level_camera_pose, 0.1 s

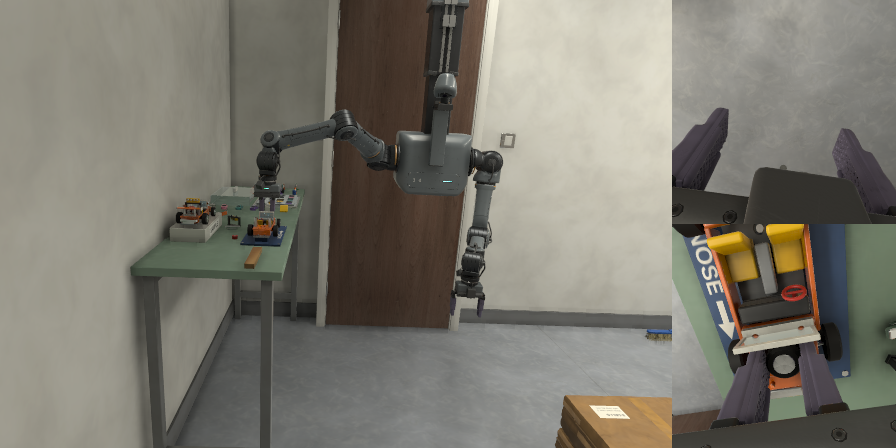R -247 407 1690, 0 100 1, -100 0 -2, 28. L 541 742 1611, 0 100 0, -100 0 3, 94. Base. Camera 1325, 1 25 97, 100 -5 0
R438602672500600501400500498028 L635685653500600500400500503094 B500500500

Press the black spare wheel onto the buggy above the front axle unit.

R438602672499600501400499498043 L635686653
